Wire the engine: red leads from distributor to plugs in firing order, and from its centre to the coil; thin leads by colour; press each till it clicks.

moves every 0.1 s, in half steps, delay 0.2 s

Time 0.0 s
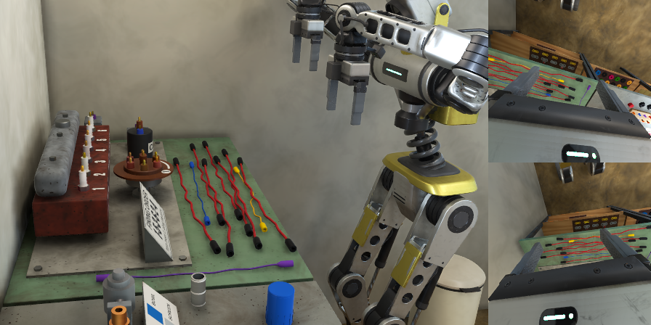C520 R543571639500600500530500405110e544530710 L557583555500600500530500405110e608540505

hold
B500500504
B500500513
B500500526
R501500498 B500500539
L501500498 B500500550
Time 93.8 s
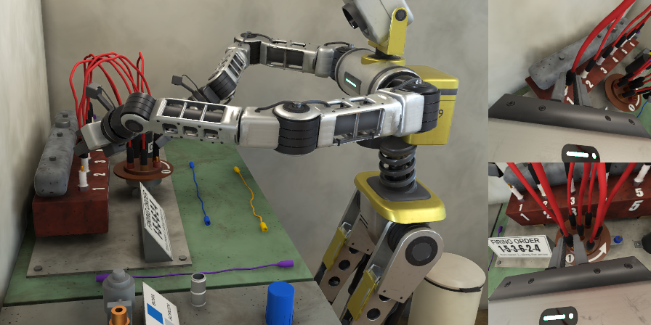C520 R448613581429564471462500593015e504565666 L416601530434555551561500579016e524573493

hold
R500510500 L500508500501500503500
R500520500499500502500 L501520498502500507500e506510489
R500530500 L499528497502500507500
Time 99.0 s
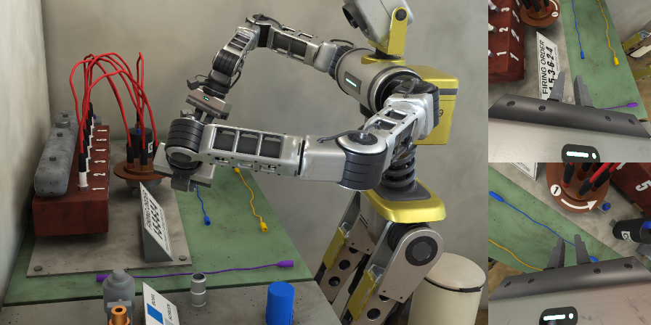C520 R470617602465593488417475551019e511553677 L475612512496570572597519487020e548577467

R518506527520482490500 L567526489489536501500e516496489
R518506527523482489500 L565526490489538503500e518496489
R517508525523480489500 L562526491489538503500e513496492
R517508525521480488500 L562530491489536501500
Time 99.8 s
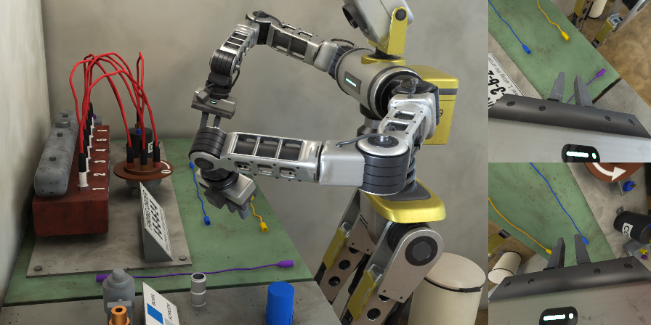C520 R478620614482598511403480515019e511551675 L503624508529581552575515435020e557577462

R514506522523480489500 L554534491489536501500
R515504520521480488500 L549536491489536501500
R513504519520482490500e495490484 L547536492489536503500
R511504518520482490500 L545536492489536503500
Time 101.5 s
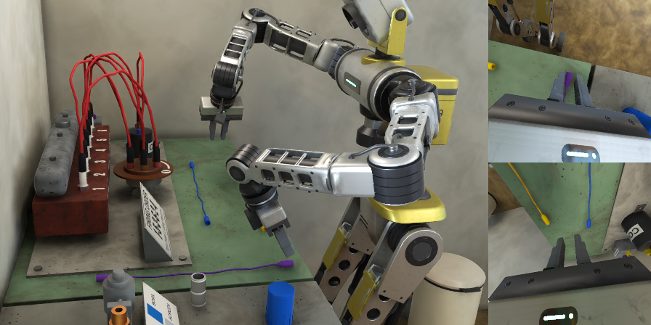C520 R484622624491591541402500478019e507548667 L527642503543590509521500402020e563580460

L500524500497500508500
L500520500
L500514500
L498508499
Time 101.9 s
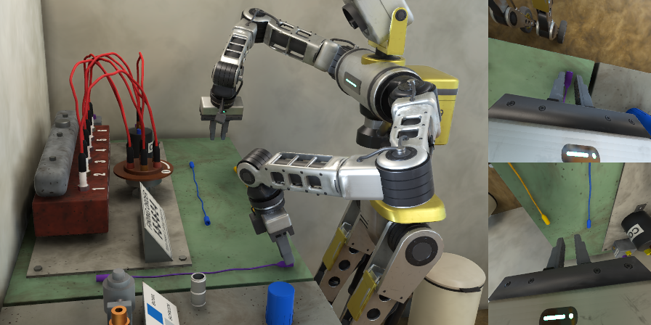C520 R484622624491591541402500478019e507548667 L527647503534594507520500402020e566580459

hold
L500500500
hold
L500500500500500500481
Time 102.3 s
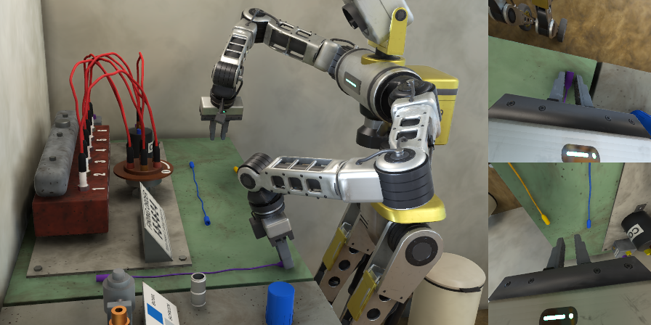C520 R484622624491591541402500478019e507548667 L527649503534594506520499402020e566581459

hold
hold
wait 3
L506492502
L514482503
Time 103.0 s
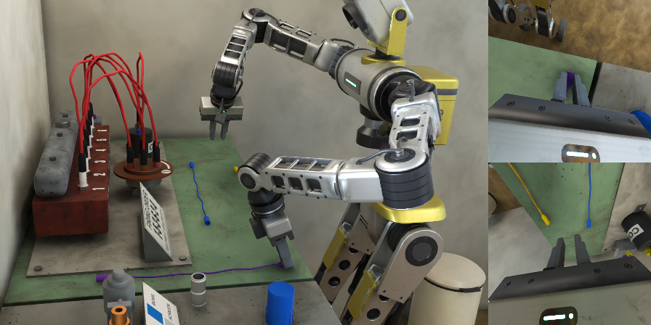C520 R484622624491591541402500478019e507548667 L527649503534594506520499402012e566581459

L528474505
L544470508500498500500
L558468515501494498500
L566470524501490498500
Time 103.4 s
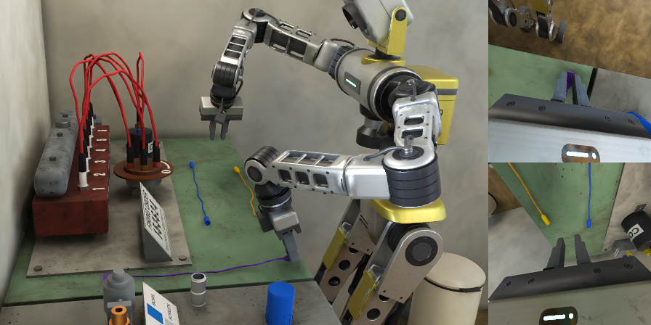C520 R484622624491591541402500478019e507548667 L531645504533594506520499402012e568580458

L557474538500486500500
L541476554500484500500e503490499
L512478565501480498500
L484482573503476499500
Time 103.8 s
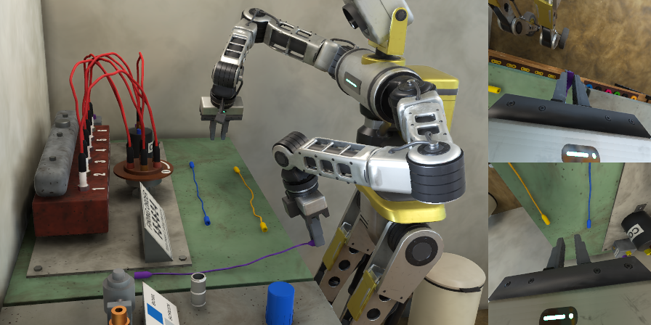C520 R484622624491591541402500478019e507548667 L544638511533594509529499404012e577577456

L463490574502474501500
L451496570500472500500
L442502565500468500500
L435506561500468500500
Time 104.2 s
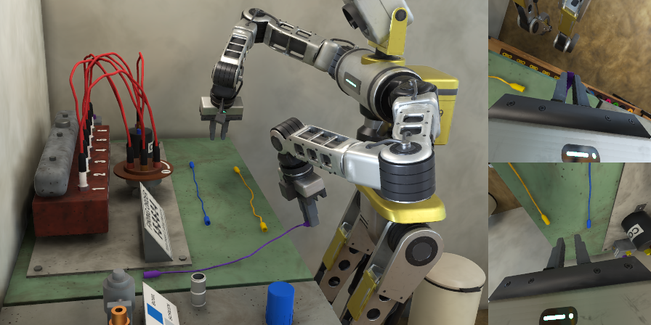C520 R484622624491591541402500478019e507548667 L540635526531594515545499411012e566578458

L434510558502466501500
L433512556501466503500e447508533
L435514550499466502500
L435514548500464500500
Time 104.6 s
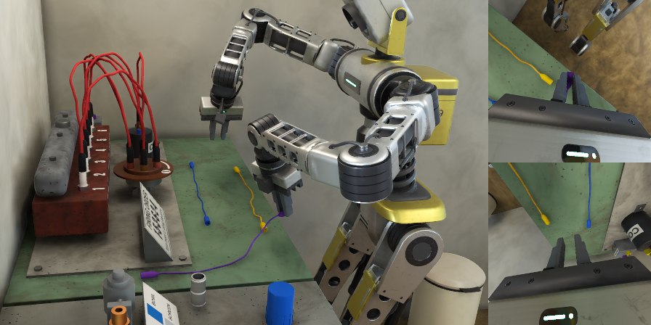C520 R484622624490591541402499478019e507548667 L526637540527594523566499425012e552582466

L439516545500464500500
L442518542499466502500
L450524536501472503500
L461528529501480503500
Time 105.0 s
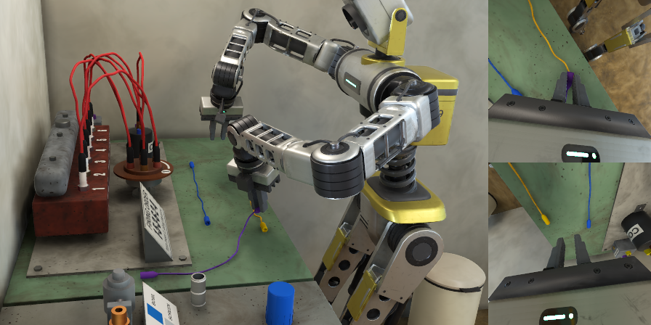C520 R484622624490591541402499478019e508548667 L512640550520594528583499445012e542584473

L475530523500488500500
L485530518
L492526512
L494516506
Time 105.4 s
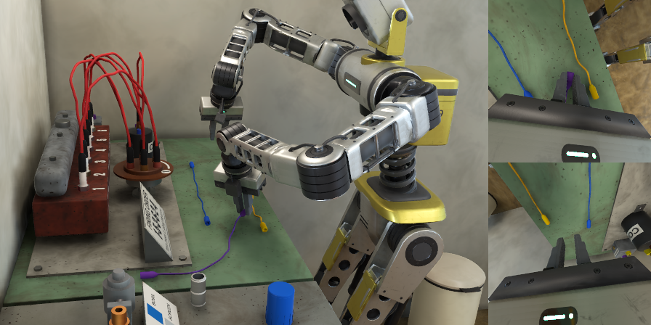C520 R484622624491591541402499478019e508548667 L505646556516594531590499456012e537588479

L497508503
hold
L499504502
hold
L500500500
hold
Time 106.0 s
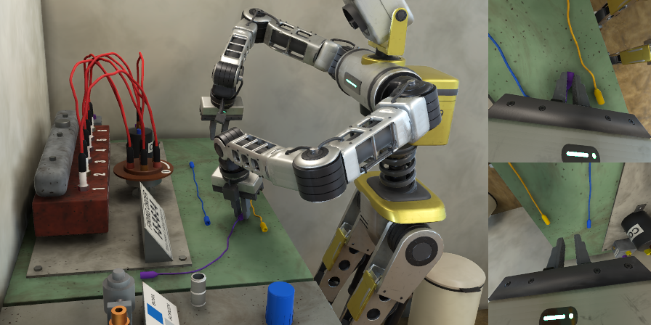C520 R484622624491591541402500478019e508548667 L504649557516594530590499456012e535590481

hold
R500500500
L500500500500500500510
L500500500500500500508
hold
R500502494500502500500 L498496499
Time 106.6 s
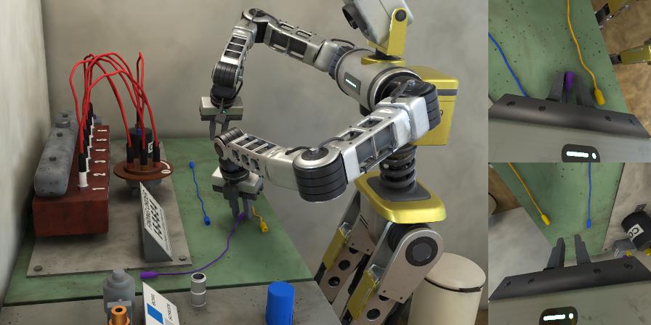C520 R484622624491591541402499478019e507548667 L504649557516594530590499456021e535590481

R502502488500506500500 L497488497
R504504474500512500500 L495474484499504504500
R509506459497518501500 L491460470496508507500
R513508443497520501500 L487452451492514510500
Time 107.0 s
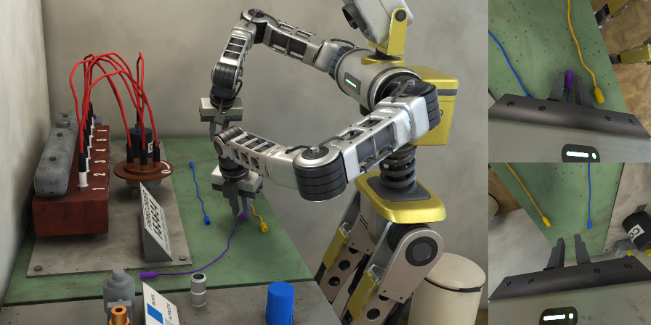C520 R485622622492591541402500482019e507548666 L503647557515594530590499456020e535589481

R515508435497522501500 L483450437489520513500
R518508432497522501500 L478454427488524517500
R519508430497522501500 L473460422485526518500
R520508429497520501500 L472468419485526518500
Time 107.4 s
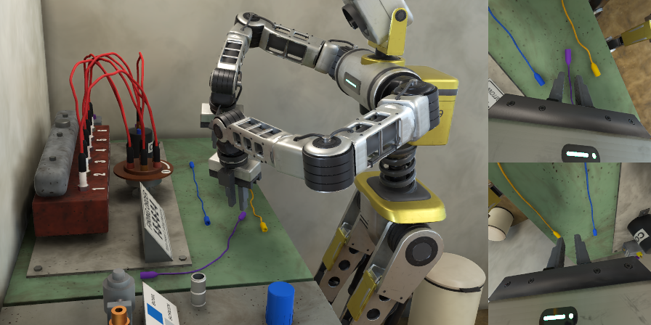C520 R487624609498591540400499498019e503550656 L500637545510597523584504445020e538583476

R520510429497518501500 L468474418485526518500
R522510429496518501500 L464480418485526518500
R521512431496518501500 L460486419485528518500
R521512431497516501500e501508439 L457494420485528518500
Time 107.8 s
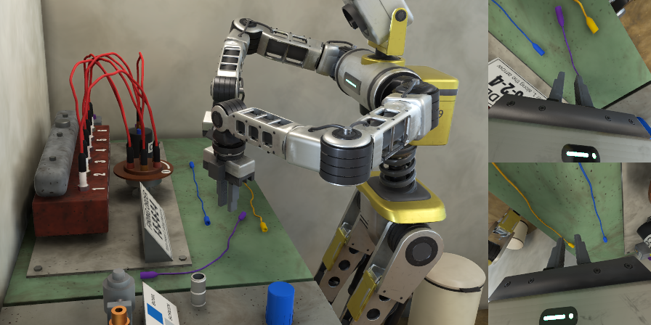C520 R492626594503592539401498513019e500553642 L493630527499599511570509429020e544577470

R521516431497516501500 L455502420485526518500
R521520431498516499500 L454510423486526516500
R522524434496516499500 L454516430486528516500
R521528437496516499500 L450524435486528516500
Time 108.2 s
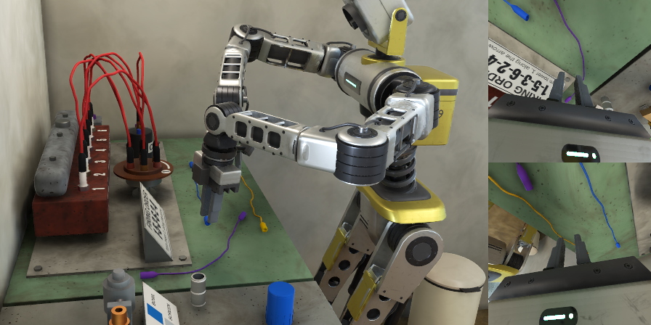C520 R497629579507593536403498525019e500556629 L484629510487599502553509416020e549575466

R518532439496516499500 L451532439486528516500
R517536442496514501500 L452538448486528516500
R515538450497512501500 L455540458486524516500
R510530463498510499500 L465532472488518511500
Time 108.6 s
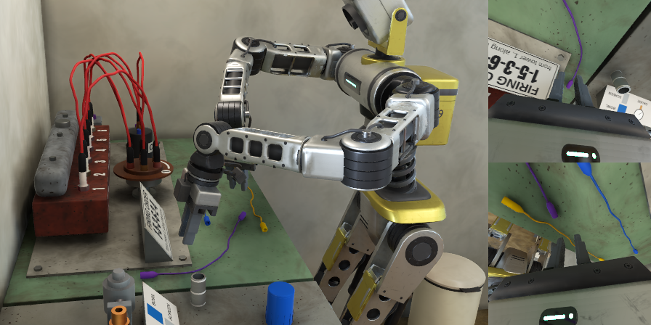C520 R501635565513593533407499537019e502562616 L473635496475597496533505406020e551576465

R508522477498508499500 L477522482491512508500
R504512489 L488512492496508505500
hold
hold
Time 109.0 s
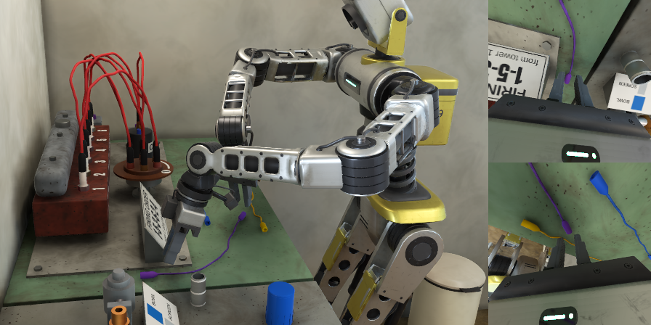C520 R503641558515594531410500543019e505568609 L466641490467594493520499402020e550579466

hold
R500504500505494497500 L500510500500494500500
R500506500512490496500 L503522499500492500500
R503510499520484492500 L503534499500492500500
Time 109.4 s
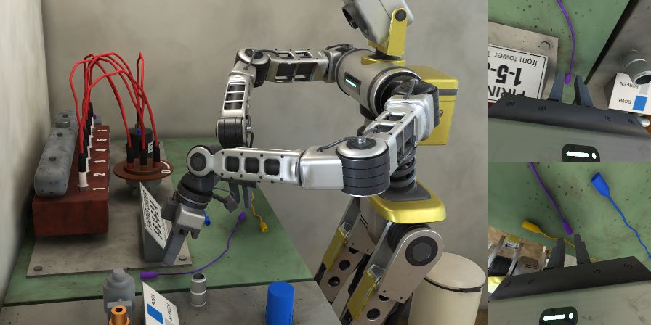C520 R503641557515594531410500543019e505568608 L466642490467594493520500402020e550579466

R501514498524480491500 L503534499e497506503
R501520498520482492500 L500526500500498500500
R501524498514486496500e524552472 L500512500
R500526500507494498500e514554490
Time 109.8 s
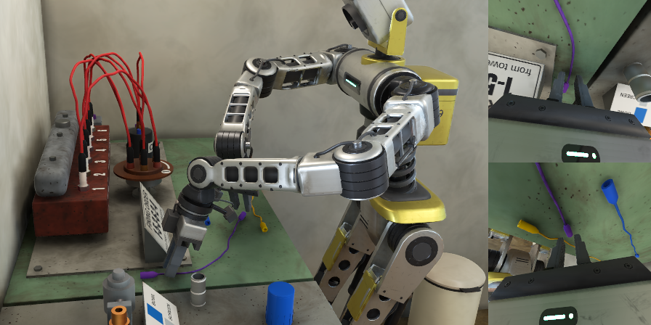C520 R503644557515587547405500531019e510572599 L467649489467594491525499403020e550581467

R501522503e505536497
R500512500e503516499
R500504500
hold
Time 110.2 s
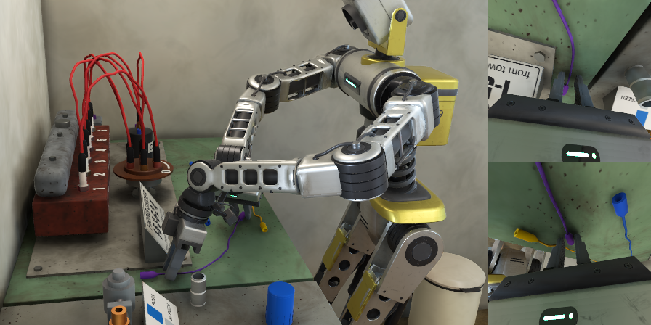C520 R504649557515585551404500528019e513582596 L467650489467594491525499403020e550582467

hold
R500500500500500500481 L500500500500500500480
hold
hold
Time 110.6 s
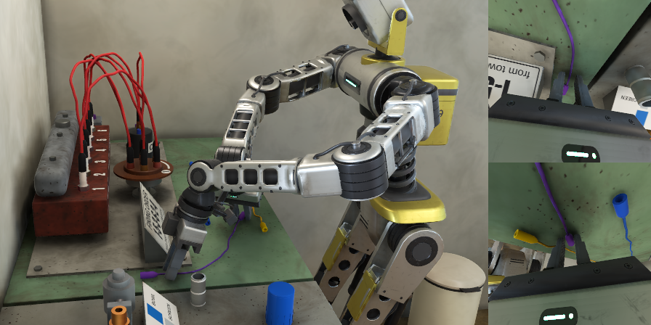C520 R504649557515585551404500528019e513582596 L467650489467594491525499403018e550582467

hold
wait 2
R499488497 L502490501
R497474497499500502500 L503476503502498501500
R496456499496502505500 L504456506507494498500
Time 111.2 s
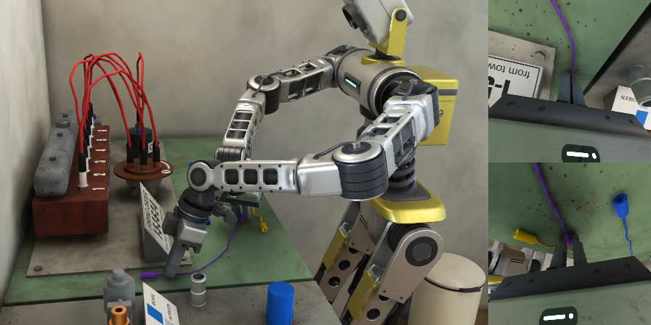C520 R504649557515585551404500528012e513582596 L467650489467594491525499403002e550582467

R493440502492506510500 L506440508512490496500
R489426509488512517500 L506428515516484495500
R485420514483516520500 L506424521522478492500
R479424525482516521500e469428568 L503424528526476492500
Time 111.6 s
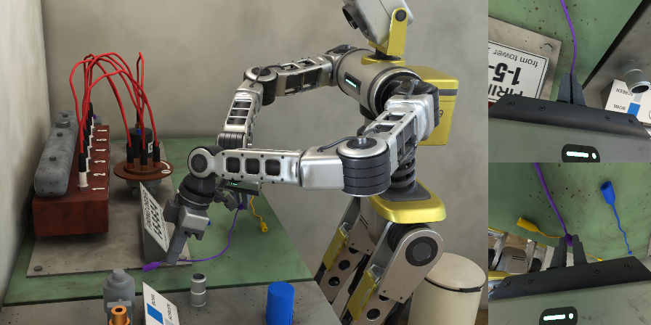C520 R502640557512587548404497529012e510576599 L468641490469595494529504404002e551579466

R476432534482516523500e475422574 L503430537526476492500
R470440545482518523500e479436582 L502438545526474492500
R465446554482518523500 L500444551526474492500
R461454561482516523500 L497448558528474492500
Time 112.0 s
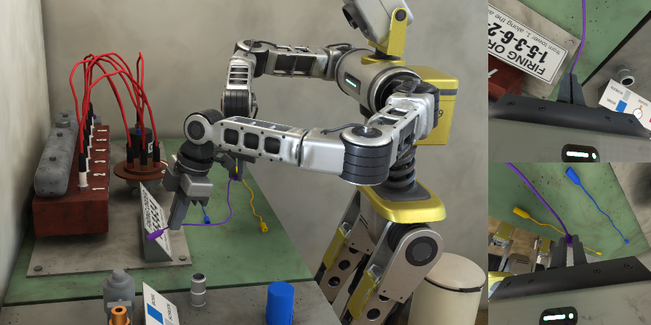C520 R498624562501594535410486542012e503561614 L469625496474596506546518413002e550574466

R457460566482516521500 L497454565528476492500
R454466573482516521500 L496460570526476492500
R451472577482516521500 L494464576526474492500
R451480578484516522500 L494470580526474492500
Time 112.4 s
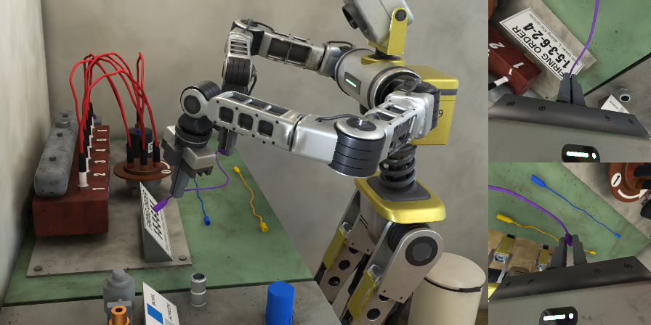C520 R490613575488597522420478555012e501552635 L469613509477595521563531429002e546572468

R450484580485514520500 L492474586527474494500
R452488581485514520500 L491480590528474492500e477496520
R450492580485514520500e528520594 L490482594526476492500e473498525
R449494582485514520500 L489484597526476492500
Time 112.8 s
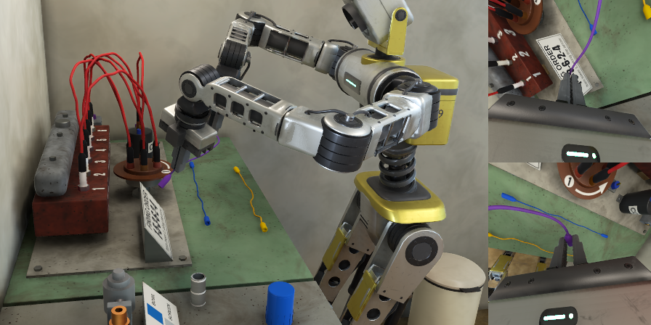C520 R479608592474596511431474567012e504549657 L467606527477591535577539450002e541571472

R449498582485514518500 L488490599528474492500
R450502580487512519500 L488492599527474494500
R448502580487512519500 L486492599525476494500
R447504582485512518500 L485496601526476492500
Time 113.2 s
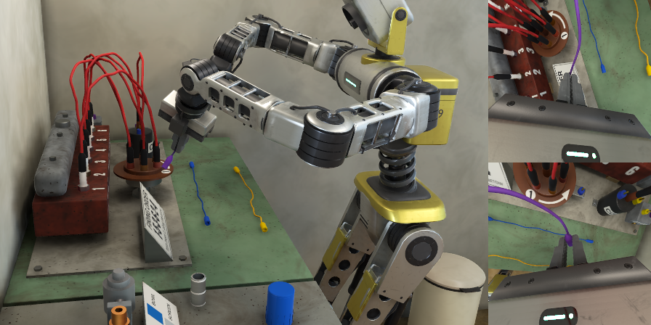C520 R468607610461592503443473577012e511554677 L465603548475584548587542474002e534572478

R447506582485512518500 L484498600526474492500
R448508580485514518500 L484498600525474494500
R449510578485514518500 L484498600525476494500
R446512579485514520500e544516538 L481502601525476494500
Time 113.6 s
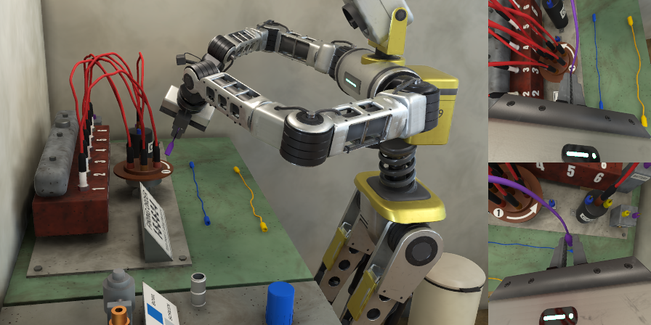C520 R457608628449586498454474585012e521560691 L461602570469575558592539499002e528575487

R446512579485514520500 L481502601528474492500e473508556
R447512577485514520500 L480502599528474492500e477508558
R447516577485514520500 L478500596525476494500e478514565
R445518577485514520500 L477502595525474494500
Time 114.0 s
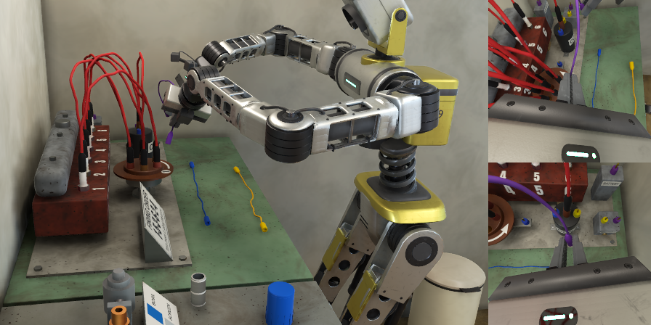C520 R445610645436577495467479592012e530564700 L457602592461565565592532523002e521578499

R444520574484514522500 L477500594528474492500
R444520572484514524500 L477500589528474492500
R446520568482516523500 L474498584526474492500
R447520563482516521500 L476498578525474494500
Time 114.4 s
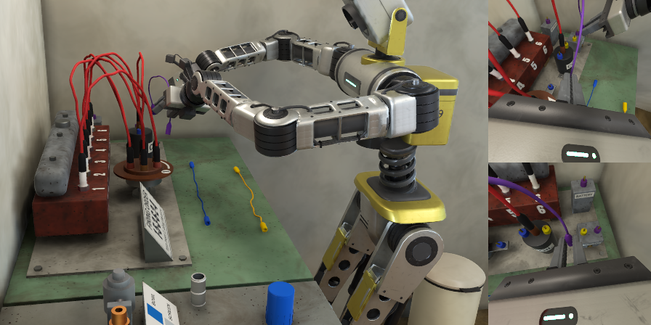C520 R433614662425566494480486597012e535568703 L453602614452554569587520545002e517581514

R451518553485514520500 L477496568523476495500
R464514539488512517500 L482498549516482495500
R477510524492508512500 L487498532512488496500
R487504513 L493500515
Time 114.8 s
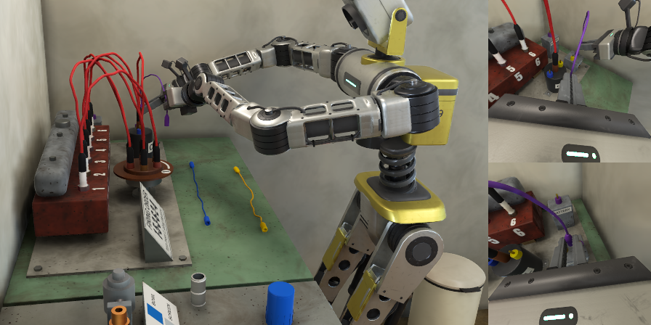C520 R421619676415552495492496600012e534573702 L448602631442544569578505563002e516586532

hold
hold
hold
R501500498498500499500
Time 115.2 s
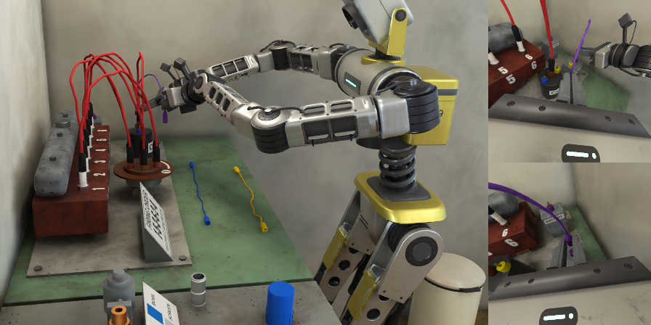C520 R418620679412547496496500600012e533575701 L446602635439541568574500567002e517587537

hold
R500510500499500496500
R499520502501500492500
R500528500501500492500
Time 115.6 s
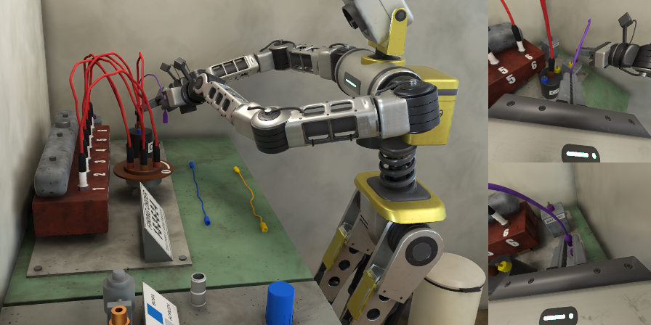C520 R418620679412547496496501600012e533575701 L446602635439541568574500567002e517587537

R500534500500500494500
R500536500
R500536500
R500544500
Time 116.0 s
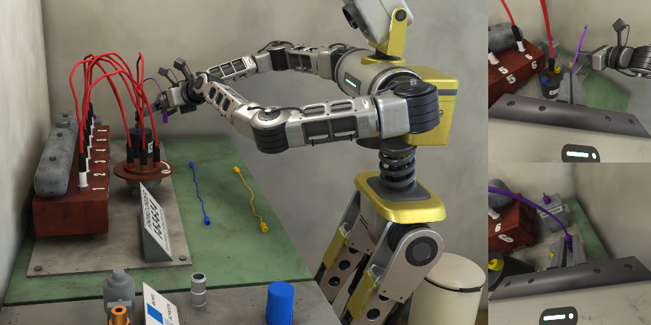C520 R418626679415552496496501600012e531575700 L446602635439541568574500567002e517587537

R500540500e492506493
R500534500 L497502501
hold
hold
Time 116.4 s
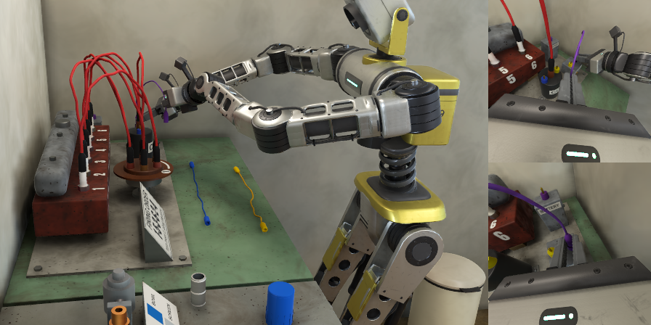C520 R418628679413549496496501600012e531577700 L446601635439541568574500567002e517587537

hold
R500526500
R500516500
R500506500
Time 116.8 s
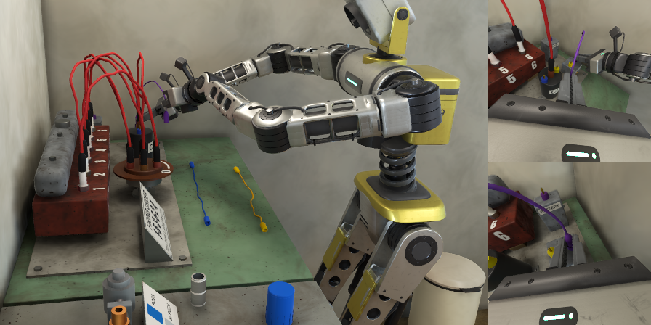C520 R418628679413549496496501600012e531577700 L447601635439541568574500567002e517587537

R500498500
R498496499
R498496499501500498500
hold
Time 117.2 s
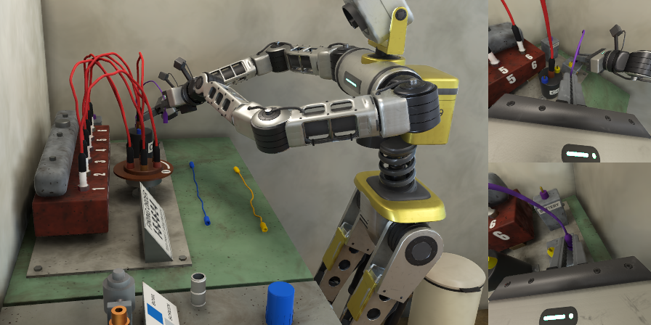C520 R418628679414552496496501600012e531576700 L446602635439541568574500567002e517587537

hold
R500496500500500500518
hold
hold
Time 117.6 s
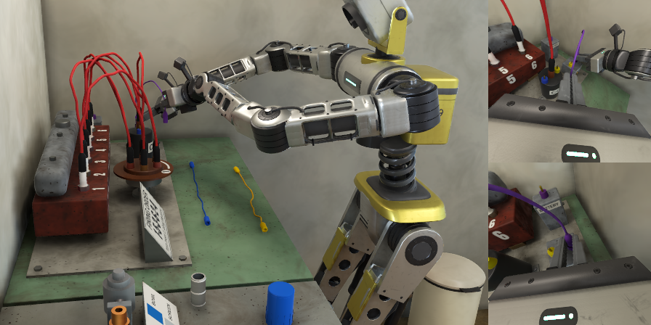C520 R418628679415553496496501600012e530575700 L446602635439541568574500567002e517587537

hold
R502502501
R509496499
R520488498
